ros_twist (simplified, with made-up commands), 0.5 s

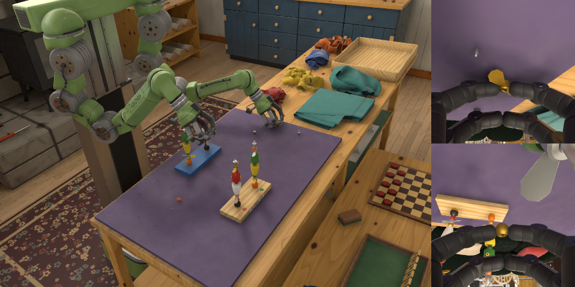R 511 -38 981, 60 17 -78, -27 96 -1, 10, tips 18 -14 131, 18 12 130, -18 7 130, -18 -7 130. L 554 388 824, 61 17 -78, -26 97 0, 8, tips 18 13 130, 18 -11 130, -18 -7 130, -18 7 130. Base. Camera 1180 -847 1679, -52 64 -57, 81 59 -7

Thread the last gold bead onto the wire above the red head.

right_twist: {linear: {x: -0.129, y: 0.134, z: 0.111}, angular: {x: -0.01, y: -0.02, z: -0.61}}
right_gripper: {position: 0.000}
right_thumb: {thumb_x: 0.000, thumb_y: 0.000, thumb_z: 0.000}
right_index: {index_x: 0.000, index_y: 0.000, index_z: 0.000}
right_middle: {middle_x: 0.000, middle_y: 0.000, middle_z: 0.000}
right_ring: {ring_x: 0.000, ring_y: 0.000, ring_z: 0.000}
left_twist: {linear: {x: 0.000, y: 0.000, z: 0.000}, angular: {x: 0.00, y: 0.00, z: 0.00}}
left_gripper: {position: 0.000}
left_thumb: {thumb_x: 0.000, thumb_y: 0.000, thumb_z: 0.000}
left_index: {index_x: 0.000, index_y: 0.000, index_z: 0.000}
left_middle: {middle_x: 0.000, middle_y: 0.000, middle_z: 0.000}
left_ring: {ring_x: 0.000, ring_y: 0.000, ring_z: 0.000}
cmd_vel: {linear: {x: 0.000, y: 0.000}, angular: {z: 0.000}}
